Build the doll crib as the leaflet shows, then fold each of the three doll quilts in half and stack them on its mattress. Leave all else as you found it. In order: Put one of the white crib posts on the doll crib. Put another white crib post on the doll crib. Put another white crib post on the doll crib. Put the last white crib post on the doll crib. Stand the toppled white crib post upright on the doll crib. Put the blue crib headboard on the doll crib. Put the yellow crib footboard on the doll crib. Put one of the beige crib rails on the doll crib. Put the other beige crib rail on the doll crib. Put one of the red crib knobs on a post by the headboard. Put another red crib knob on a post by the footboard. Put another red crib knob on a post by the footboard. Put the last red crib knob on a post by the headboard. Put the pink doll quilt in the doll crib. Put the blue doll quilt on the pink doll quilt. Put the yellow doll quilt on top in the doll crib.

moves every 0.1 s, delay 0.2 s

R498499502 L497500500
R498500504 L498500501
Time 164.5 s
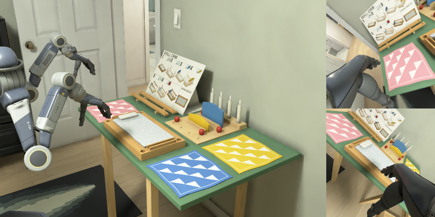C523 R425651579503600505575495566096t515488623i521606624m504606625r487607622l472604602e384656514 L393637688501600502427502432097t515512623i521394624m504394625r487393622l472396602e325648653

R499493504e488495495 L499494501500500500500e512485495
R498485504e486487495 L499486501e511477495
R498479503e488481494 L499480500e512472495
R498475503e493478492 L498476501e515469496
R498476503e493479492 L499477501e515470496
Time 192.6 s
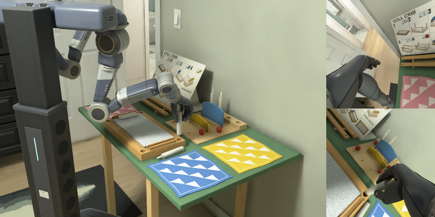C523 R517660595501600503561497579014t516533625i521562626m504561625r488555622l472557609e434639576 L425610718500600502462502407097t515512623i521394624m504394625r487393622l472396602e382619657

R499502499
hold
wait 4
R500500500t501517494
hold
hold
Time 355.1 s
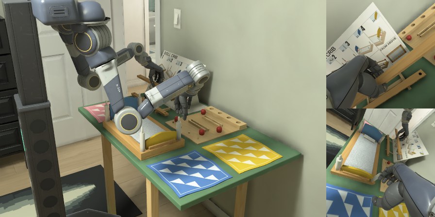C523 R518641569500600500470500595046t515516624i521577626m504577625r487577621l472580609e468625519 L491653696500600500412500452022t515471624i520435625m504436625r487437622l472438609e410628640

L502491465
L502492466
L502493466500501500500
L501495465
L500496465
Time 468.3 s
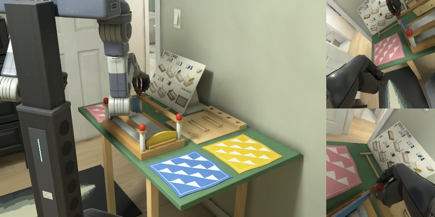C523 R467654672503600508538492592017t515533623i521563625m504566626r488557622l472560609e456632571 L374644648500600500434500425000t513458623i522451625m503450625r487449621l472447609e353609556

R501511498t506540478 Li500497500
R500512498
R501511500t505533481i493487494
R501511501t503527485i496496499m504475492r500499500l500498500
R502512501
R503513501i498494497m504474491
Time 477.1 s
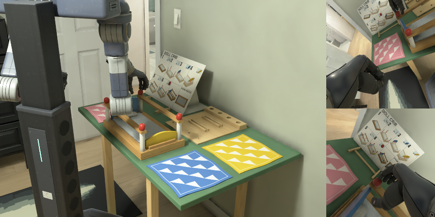C523 R465650667505600507563492577051t515514624i521580625m504580624r487581621l473583609e457632572 L373644648500600500434500425000t513459623i522452625m503450625r487449621l472447609e353609556

Rm500502503
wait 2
Rm500502503
R498517496i499499500
R497518496m500503503 Li500497500
R497518496
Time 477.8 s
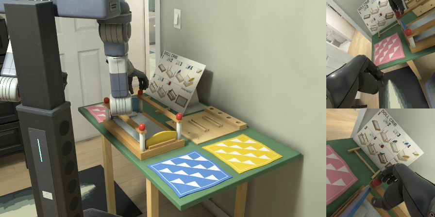C523 R465650667505600507564491577051t515514624i521581626m504580625r487581621l473583609e457632572 L373644648500600500434500425000t513459623i522452625m503450625r487449621l472447609e353609556

R497519495i500499500
R496519495
Ri500498500m501503504
R496519496i500497500
R496519495 Lt500497499i501497500
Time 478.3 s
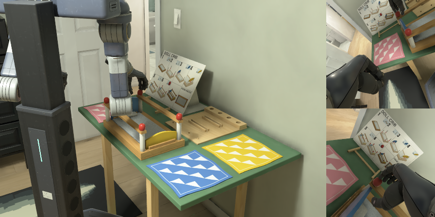C523 R464650667506600508564490577053t515514624i521582626m504581625r487581621l473583609e456632571 L373644648500600500434500425000t513459623i522451625m503450625r487449621l472447609e353609556

R496519495i500496500
R497518496
hold
R498519497i500496500
hold
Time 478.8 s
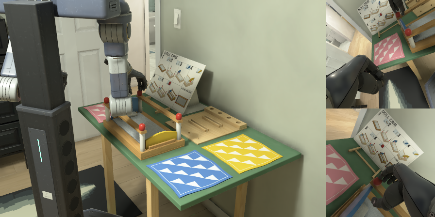C523 R463651666506600508564491577052t515514624i521581626m504580625r487581621l473583609e456632571 L373644648500600500434500425000t512458623i522451625m503450625r487449621l472447609e353609556

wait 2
R498513497
R498508497m500504503
R499503499m500503503
R500498499i500501499
R500493499i500502500
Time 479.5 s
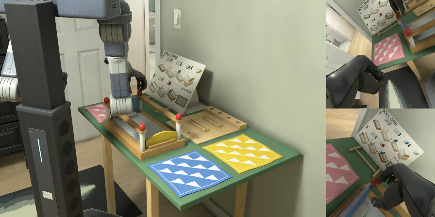C523 R463650666505600506564493577051t515514624i521578626m504582626r487581621l473583609e457632571 L374644648500600500434500425000t512458623i522451625m503450625r487449621l472447609e353609556

R500489500
R500486500i500502500m500498498
R500487500m500497497
R500492500
Rm500499499
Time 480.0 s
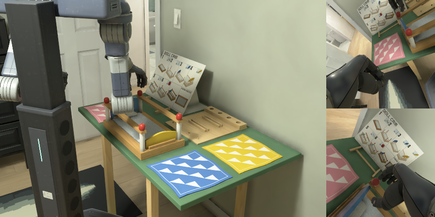C523 R463645666503600503563496577052t515514624i521580625m504582627r487581621l473583609e457632575 L374644648500600500434500425000t512458623i522451625m503450625r487449621l472447609e353609556

hold
Li500498500
R499500499i500499500m500499500 L500500500t501497500i501497501
R496500501500501500500 L502501505500501500500t500505501i502489503m500493501r500493501l499493502
R493500504500502500500 L504503512500503500500t500520502i501477503m500485501r500485501l498484502
R489500507500503500500 L506505520500505500500t500529501i501473501m499475502r500474501l500475500
R484500510500503500500 L508506526501506499500t501523500i500478499m501477499r501481499l501479499
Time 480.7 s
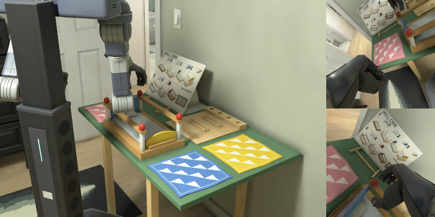C523 R462644666502600503564496577051t515514624i521580625m504580626r487581621l473583609e457631577 L374644649500600500433500425000t513459623i523448626m503449626r487448622l472445610e353611558

R480500512500504500500 L511507532501507499500i498486498
R478500513500505500500 L512507537500508500500i498494498r500494499l501495499
R477501513500505500500 L513508539500509500500t501501500m500498500
R477502513500505500500 L513508539501509499500
R479503511500505500500 L513507539501509499500t501499500i500500499
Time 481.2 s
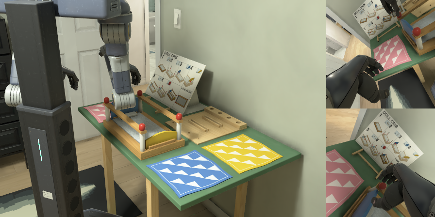C523 R453644672503600502569496572051t515514624i521580625m504580626r487581621l473583609e457630587 L379648665501600500425501434053t513487624i522419627m504421625r488422621l472419610e352625580

R482505509501505500500 L513507539501509499500
R485509507501504500500 L513508538501509500500i500501500
R488513506500502501500 L513508538501508500500
R491517504 L514508538501508499500
R494520501500500500500 L515508538501509499500
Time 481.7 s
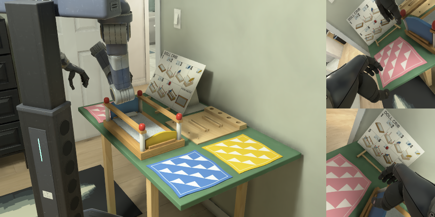C523 R442647679503600502576496565051t515514624i521580625m504580626r487581621l473583609e455628596 L387653688502600500414502449053t514487624i521420625m504420625r487420621l472418609e358632607

R497524499 L517510536502509499500
R498527498 L519513533502508500500
R499528497 L524516528501505500500
R499528497 L528519523
R499528498 L530522519
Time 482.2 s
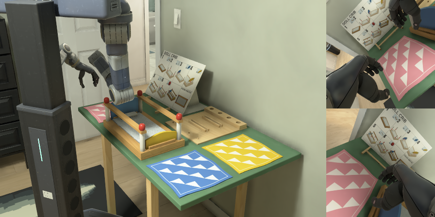C523 R439659680503600502576497565051t515514624i521580625m504580626r487581621l473583609e454628595 L396659709503600501407503464052t514487624i521420626m504420625r487420621l472418609e363629629

R499527497 L530524515
R500526497 L524527510
R500524498 L517529505
R499519498 L510527501
R499514498 L504522499
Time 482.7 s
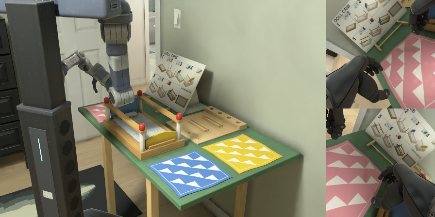C523 R438675680503600502576497565051t515514624i521580625m504580626r487581621l473583609e454629591 L411672720503600501406503466052t514487624i521420626m504420625r487420621l472418609e368625639

R500509499 L501515498
R500505499 L500508498
L500503498
hold
hold
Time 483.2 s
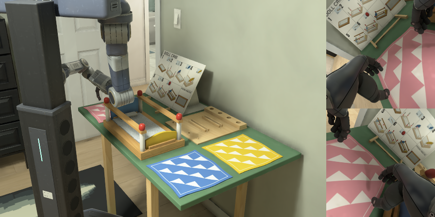C523 R438683679503600502576497565051t515514624i521580625m504580626r487581621l473583609e454629591 L414683720503600501406503465052t514487624i521420626m504420625r487420621l472418609e368625640

hold
hold
hold
L499499497
L498498496
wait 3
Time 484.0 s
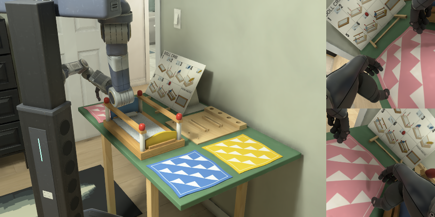C523 R438683679503600502576497565051t515514624i521580625m504580626r487581621l473583609e454629591 L414683719503600501406503465052t514487624i521420626m504420625r487420621l472418609e368625639

R501503499 L501504500
R501508499 L501508500
R500510499 L501509500
R500510499 L501509501
R500509499 L501509501
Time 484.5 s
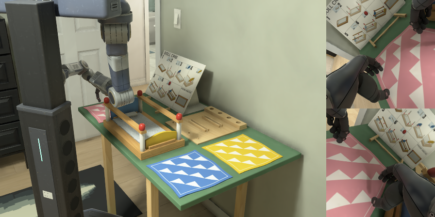C523 R438685679503600502576497565051t515514624i521580625m504580626r487581621l473583609e454629591 L414685720503600501406503465052t514487624i521420626m504420625r487420621l472418609e368625639

R500508499 L500509500
R500505499 L500505499
hold
hold
hold
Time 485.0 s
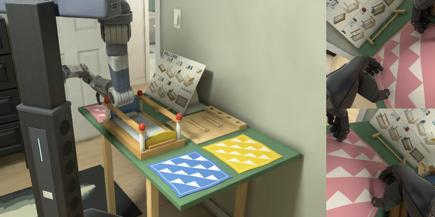C523 R438689679503600502576497565051t515514624i521580625m504580626r487581621l473583609e454629591 L414689720503600501406503465052t514487624i521420626m504420625r487420621l472418609e369624641

L500500499
R500501499 L500502499
L500503499
R500501499 L500502499
L501502499
R500501500 Lt500499501
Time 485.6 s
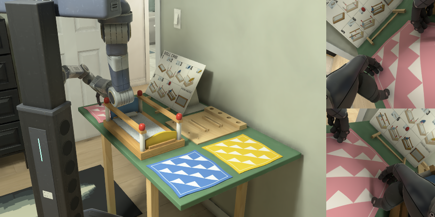C523 R438690679503600502576497565051t515514624i521580625m504580626r487581621l473583609e454629591 L414690720503600501406504465052t515487624i521420626m504420625r487420621l472418609e369624641

R501501500 L500502499
R501501500
R500501499 Lt500498500
R500502499 L500503498
Lt500497500
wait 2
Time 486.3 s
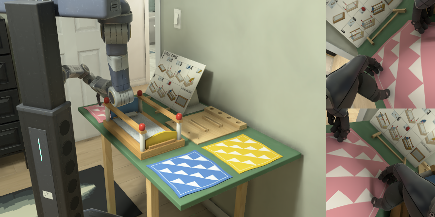C523 R438690679502600502576497565051t515514624i521580625m504580626r487581621l473583609e454629592 L414690721503600501406503465053t515487625i521420626m504420625r487420621l472418609e369624641

Rt500505500i500495500m500495499r500495500l500495500 Lt500494500i500505500m500505500r500505500l500505500
Lt500495500
Ri500495500m500495500r500495500l500495500 L500502498i500506500m500505500r500505500l500505500
Ri500495500m500496500r500495500l500495500 Lt500495500i500506500m500505500r500505500l500505500
Rt501505500i500496500m500496500r500495500l500495500 Lt500495500i500506500m500505500r500505500l500505500
Rt501500500i500496500m500496500r500495500l500495500 Li500507500m500505500r500505500l500505500
Ri500496500m500496500r500495500l500495500 Lt500494500i500507500m500505500r500505500l500505500
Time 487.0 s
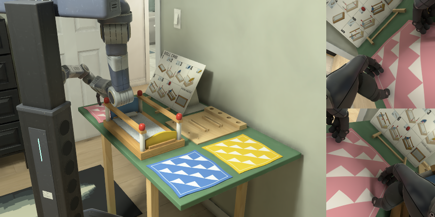C523 R438690679502600502576497565044t514515624i521573625m504574625r487574621l473576609e454629592 L414690720503600501406503465045t515486625i521427626m504426625r487426621l472425609e369624641

Ri500496500m500496500r500495500l500495500 Lt500493500i500507500m500505500r500505500l500505500
Ri500496500m500496500r500495500l500495500 Lt500497500i500507500m500505500r500505500l500505500
Ri500496500m500496500r500495500l500495500 Li500507500m500505500r500505500l500505500
Ri500496500m500496500r500495500l500495500 Li500507500m500505500r500505500l500505500
Ri500496500m500496500r500495500l500495500 Li500507499m500505499r500505500l501505500
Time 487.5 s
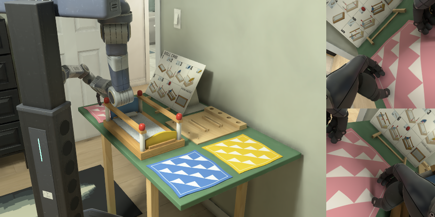C523 R438690679502600502576497565038t514514624i521567625m504567625r487566621l473568609e454629592 L414690720503600501406503465035t515486625i521438626m504434625r487434621l472433609e369624641

Ri500496500m500496500r500495500l500495500 Li500507499m500506499r500505500l501505500
Ri500496500m500496500r500495500l500495500 Li500506499m500505500r500505500l500505500
Ri500495500m500496500r500495500l500495500 Li500505499m500504500r500505500l500505500
Ri500495500m500496500r500495500l500495500 Li500504499m500504500r500505500l500505500
Ri500495500m500496500r500495500l500495500 Lm500505500r500505500l500505500
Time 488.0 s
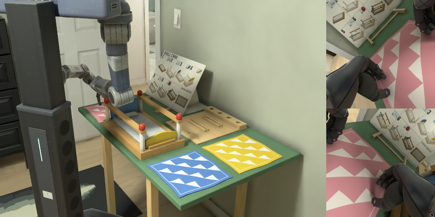C523 R438690679502600502576497565032t514514624i521561625m504561625r487558622l473560609e454629592 L414690720503600501406503465026t515486625i521449625m504443625r487442622l473441609e369624641

Ri500495500m500495500r500495500l500495500 Lr500505500l500505500
Ri500495500m500495500r500495500l500494500 Lm500505500r500505500l500505500
Ri500495500m500495500r500495500 Lm500505500r500505500
Ri500494499m500495500 Lt500488499i499498501m500500499r500503500
Rm500495500 Lt501479497i499503499m500501499
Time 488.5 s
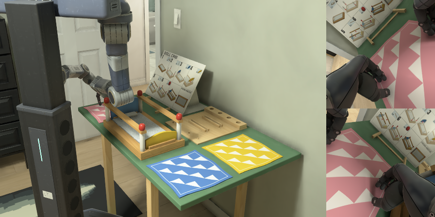C523 R438690679502600502576497565024t515514624i521553626m504554625r487550622l472552610e454629592 L414690720503600501406503465021t515486625i521453624m504449625r487450622l472449609e369624641

Rt500508500i500498499m500499500 Lt500486499i499500500m500501500
R501502499t501518498i499495498m500498498 L501501499t501481497i499505498m500505499
R501503499t502529495i499490496m500496497 Lt502476493i499509496m501508497
Rt503534492i499489495m500493497 L501501499t502474492i499512495m501507497
R502502499t503527492m501493498 L501501499i499511495
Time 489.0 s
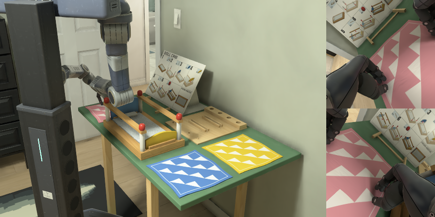C523 R438690679502600502576497565015t514517624i520544623m504549625r487547622l472549609e454629592 L414690720503600501406503465004t515472624i520454624m504453625r487453622l472451609e369624641

R500500499500500500500t501501501i501505502m500504502 L500499499
R500499499t502510499i500499500m500502502 Lt503481493
Rt503518494i499493496m500499499
Rt504523492i499489495m500495498
Rt504521492
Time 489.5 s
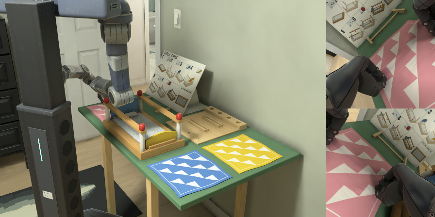C523 R438691679502600502576497565000t514534623i521544623m505546624r487547622l472549609e454629592 L414691720503600501406503465000t515463622i522456624m505458623r487453622l472451609e369624641

Rm500496498
Rt504513495i501493497m500502500r500505501l499504501 Lt502487495i498505497m500498500r500495501l499496501
Rt503496500i502511502m499516502r499518502l497516502 Lt501504500i500488502m499485502r499481502l497484502
Rt502479502i501528503m499529502r499527501l499528501 Lt500520502i500470502m499470503r498472502l499472501
Rt501475502i501530502m500526501r500528500l502528499 Lt500524502i501470502m499472502r500474500
